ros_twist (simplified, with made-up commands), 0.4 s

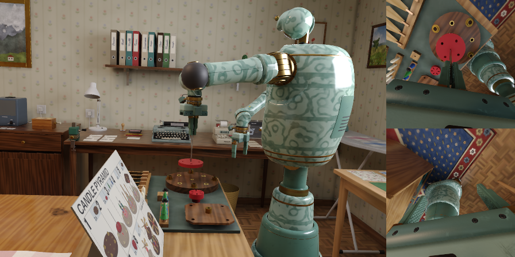R 370 -173 85, 0 1 -100, 0 -100 -1, 110. L 350 284 255, 0 1 -100, -43 -90 -1, 5. Base. Camera -485 1351 483, 61 -78 -15, -78 -62 5

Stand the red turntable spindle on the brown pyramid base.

right_twist: {linear: {x: 0.000, y: 0.000, z: 0.000}, angular: {x: 0.00, y: 0.00, z: 0.00}}
right_gripper: {position: 0.110}
left_twist: {linear: {x: 0.001, y: -0.030, z: -0.048}, angular: {x: 0.00, y: 0.00, z: 0.00}}
left_gripper: {position: 0.000}
cmd_vel: {linear: {x: 0.000, y: 0.000}, angular: {z: 0.000}}
